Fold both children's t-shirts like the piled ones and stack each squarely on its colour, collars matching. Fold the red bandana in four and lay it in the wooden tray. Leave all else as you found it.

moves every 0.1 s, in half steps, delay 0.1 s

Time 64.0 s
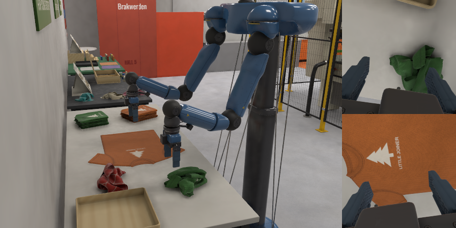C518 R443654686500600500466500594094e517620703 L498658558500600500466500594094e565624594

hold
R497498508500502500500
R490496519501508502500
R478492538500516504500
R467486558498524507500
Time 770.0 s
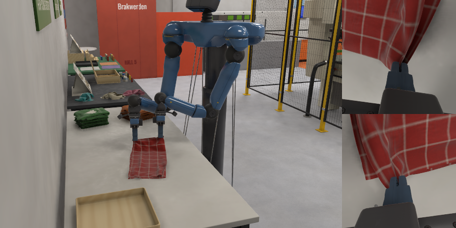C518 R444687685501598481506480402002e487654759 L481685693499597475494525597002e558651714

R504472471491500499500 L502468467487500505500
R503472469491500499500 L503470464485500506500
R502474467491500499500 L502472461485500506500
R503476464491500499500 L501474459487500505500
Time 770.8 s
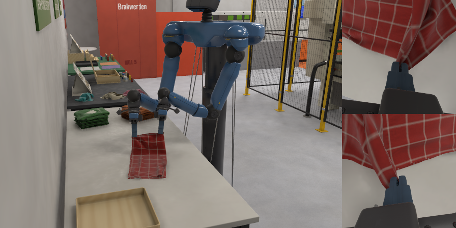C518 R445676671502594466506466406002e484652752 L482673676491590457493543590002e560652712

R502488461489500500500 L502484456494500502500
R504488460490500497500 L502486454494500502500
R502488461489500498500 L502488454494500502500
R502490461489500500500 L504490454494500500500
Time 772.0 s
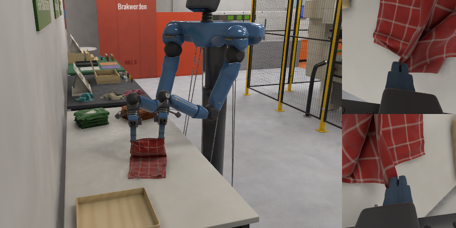C518 R447672645503585448506448415002e481648742 L484669646493586449492551586002e556650703

R503510463496500500500 L503510458500498494500
R503510464496500500500 L502510456500498494500
R503510464494500500500 L503512458500498494500
R503512464494500500500 L504514460502500495500
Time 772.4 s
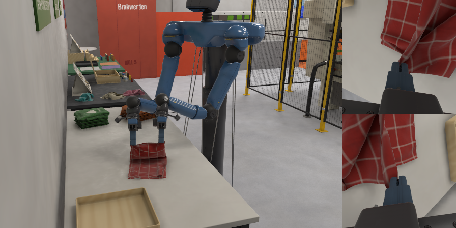C518 R447674636503583445506445417002e480645738 L484671636499586449494551586002e553647699

R502514467496500500500 L505516462503500497500
R500516468496500500500 L503518463504500499500
R501520470496500500500 L501522463504500499500
R503522469 L501526463504500499500
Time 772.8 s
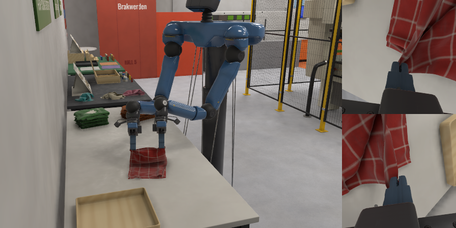C518 R448678629504581442506442419002e480643734 L485675627502587451495549587002e551645695

R504526471496500500500 L502528465504500499500
R502526471 L503528469504500499500
R501526474496502500500 L504528471504500499500
R501524476 L502528471504500500500
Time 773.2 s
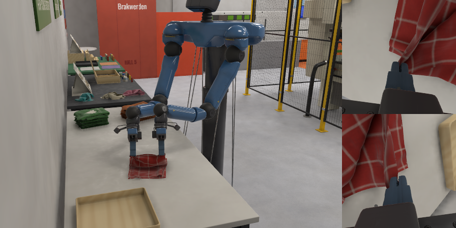C518 R448683622504580440505440420002e479641730 L485681620503589454495546588002e549643690

R501526480498500501500 L503528475504498500500
R501526480 L502528478504500500500
R502528482498500501500 L502530478504500500500
R502524484 L502530482504500500500
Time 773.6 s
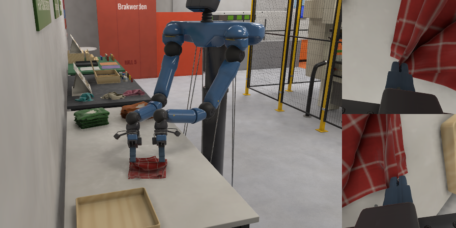C518 R449689617504579439505439421002e478638726 L486687614503590457495543590002e548641686

R503520490497500499500 L500522489504500500500
R500510494 L502512493
R499506498
R500500500 L500500500
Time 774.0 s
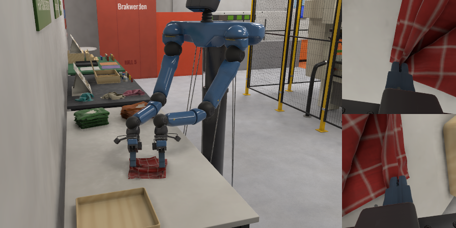C518 R449694614504578438505437422002e478636724 L486693611503591460495540591002e547639684

hold
hold
R500500500 L501502497503500501500
R499502498 L502506495507500502500
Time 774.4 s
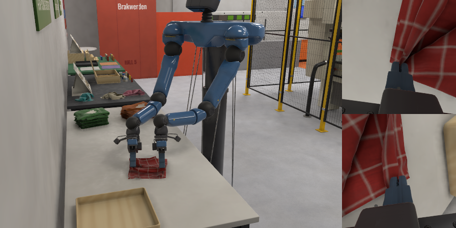C518 R449694614504578438505437422002e478636724 L486693610503592460495540591002e547639683

R500504494 L502510493511500502500
R500506494 L501512491515500501500
R500506494 L502512489520500501500
R500508494 L501512491520500503500
